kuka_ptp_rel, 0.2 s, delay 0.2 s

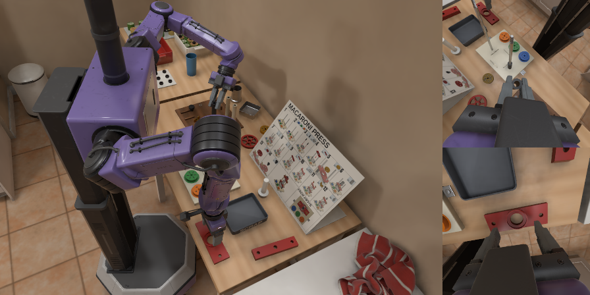R joints 128 13 10 133 -102 -19 85, 317 -214 848, 0 0 -100, 40 -92 0, 75. L joints 120 87 49 124 -27 -93 -63, 329 249 1010, -31 -55 -77, -87 49 0, 19. Torso joints 814. Base. Camera 287 -721 1825, 6 67 -74, 100 -3 5

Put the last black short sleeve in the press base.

R: PTP_REL {A1 0.21, A2 -0.06, A3 -0.06, A4 0.12, A5 0.14, A6 0.12, A7 -0.15}
L: PTP_REL {A1 -2.00, A2 -8.96, A3 4.64, A4 -1.00, A5 1.67, A6 5.31, A7 2.21}
L: GRIP(0.0)
